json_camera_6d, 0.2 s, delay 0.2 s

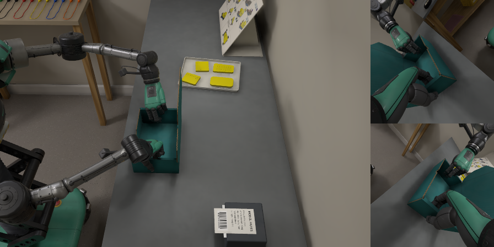R -111 140 1144, 20 72 67, 4 -68 73, 7, tips 15 36 125, 23 58 124, 6 58 124, -10 44 55, -22 42 51. L -106 -29 1298, 23 61 76, 1 -78 62, 8, tips 15 -37 124, 23 -61 124, 6 -60 124, -10 -44 55, -22 -42 50. Base. Camera 973, -1 -68 -73
{"right": {"position": [-0.111, 0.140, 1.144], "rotation": [-0.979, 0.120, 0.166, 0.039, -0.685, 0.728], "gripper": 0.007, "thumb": [0.015, 0.036, 0.125], "index": [0.023, 0.058, 0.124], "middle": [0.006, 0.058, 0.124], "ring": [-0.010, 0.044, 0.055], "little": [-0.022, 0.042, 0.051]}, "left": {"position": [-0.106, -0.029, 1.298], "rotation": [-0.974, 0.138, 0.182, 0.005, -0.782, 0.623], "gripper": 0.008, "thumb": [0.015, -0.037, 0.124], "index": [0.023, -0.061, 0.124], "middle": [0.006, -0.060, 0.124], "ring": [-0.010, -0.044, 0.055], "little": [-0.022, -0.042, 0.050]}, "base": [0.000, 0.000, 0.000]}

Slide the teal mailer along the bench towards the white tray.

{"right": {"position": [-0.109, 0.142, 1.145], "rotation": [-0.979, 0.120, 0.166, 0.040, -0.684, 0.728], "gripper": 0.000, "thumb": [0.016, 0.052, 0.120], "index": [0.023, 0.058, 0.124], "middle": [0.006, 0.058, 0.124], "ring": [-0.010, 0.043, 0.056], "little": [-0.021, 0.042, 0.051]}, "left": {"position": [-0.103, -0.027, 1.300], "rotation": [-0.973, 0.138, 0.182, 0.006, -0.782, 0.623], "gripper": 0.000, "thumb": [0.016, -0.048, 0.121], "index": [0.023, -0.061, 0.124], "middle": [0.006, -0.060, 0.124], "ring": [-0.010, -0.044, 0.055], "little": [-0.021, -0.042, 0.051]}, "base": [0.000, 0.000, 0.000]}
